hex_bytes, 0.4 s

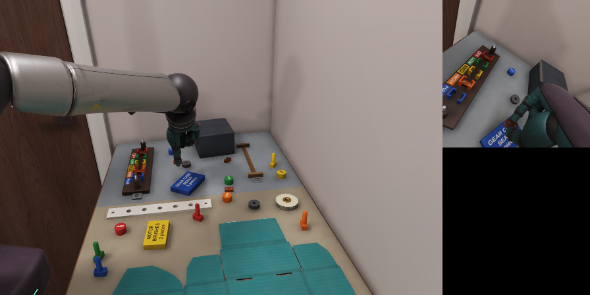R -121 403 743, -6 100 0, -5 -1 100, 1, tips 15 35 124, 16 58 125, 7 45 65, -10 42 58, -22 41 53. Base. Camera 483, -1 45 89, 100 3 0

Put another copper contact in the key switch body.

BA488292B821811797FFA800800800800800800800800800800800800800800800800800800
